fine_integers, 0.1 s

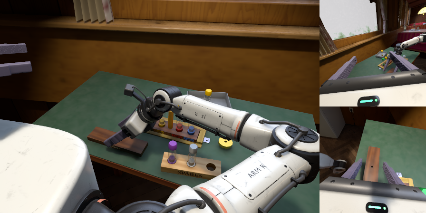R 459 -29 42, 12 68 -73, 98 -18 0, 80. L 423 178 313, 65 -75 -13, -75 -66 2, 128. Base. Camera -40 -273 563, 78 15 -60, 19 -98 0
45935,-2901,4203,-19542,-16334,-7815,8016,42307,17751,31274,18407,-8126,16086,12800,0,0,0

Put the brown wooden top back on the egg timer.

45936,-2901,2903,-19543,-16329,-7807,8016,42320,17743,31267,18407,-8124,16083,12800,-14,0,-1
